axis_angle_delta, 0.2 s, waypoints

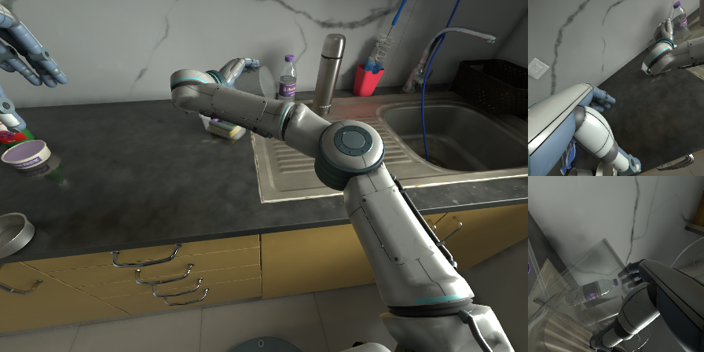R 735 -118 166, 27 -73 -63, 81 -18 56, 93, tips 17 -11 122, 21 107 116, 4 105 123, -13 103 120, -28 100 99. L 446 203 317, 0 0 -100, -100 0 0, 93, tips 15 10 122, 21 -103 119, 4 -105 123, -13 -106 119, -28 -102 98. Camera 128 -18 443, 67 -15 -73, -23 -97 0

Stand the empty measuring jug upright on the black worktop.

right position: 0.2 0.3 0.2; rotation: -0.91 0.41 0.00 2.5; gripper: 8.7; thumb: -0.4 4.1 -0.2; index: 0.0 -2.2 0.4; middle: 0.2 -2.7 0.1; ring: 0.1 -1.3 0.3; little: 0.0 0.0 0.0
left position: 0.0 0.0 0.0
